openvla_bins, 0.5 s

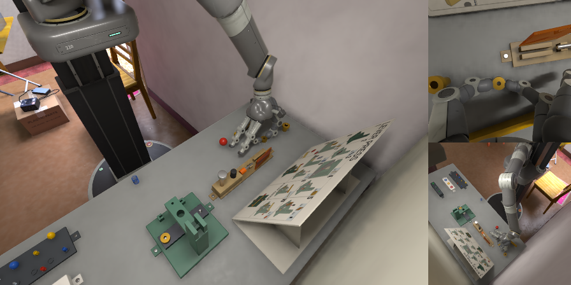R 192 -12 874, 13 85 51, -87 35 -35, 22, tips 0 -25 158, 30 125 157, 0 20 161, -30 125 157. Camera 667, 0 -64 -76

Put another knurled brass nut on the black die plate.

128 123 123 128 128 128 10 128 128 127 128 118 136 128 127 126 128 120 134
